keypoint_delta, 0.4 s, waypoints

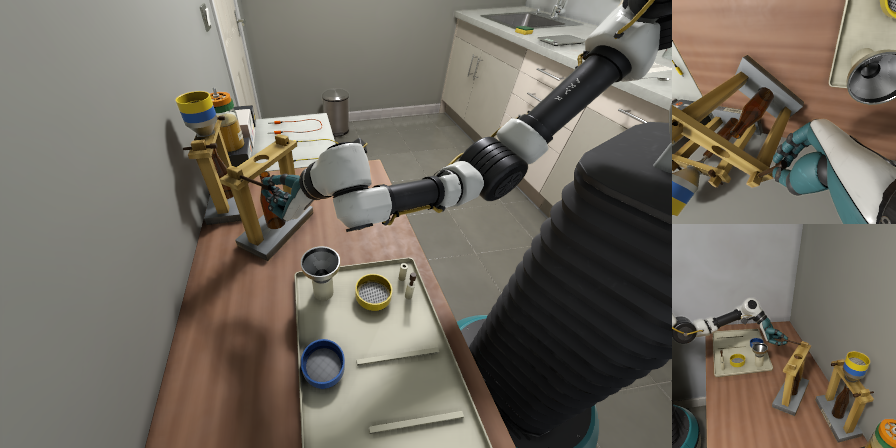R -153 377 518, -86 2 50, 2 100 -1, 4, tips 15 38 124, 24 56 125, 6 59 125, -10 42 56, -22 42 51. Base. Camera 619, -2 69 72, 100 3 0

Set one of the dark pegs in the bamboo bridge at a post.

R495500503499504500499495500t501508497i499496498m500495498r500500500l501500500 B500500500
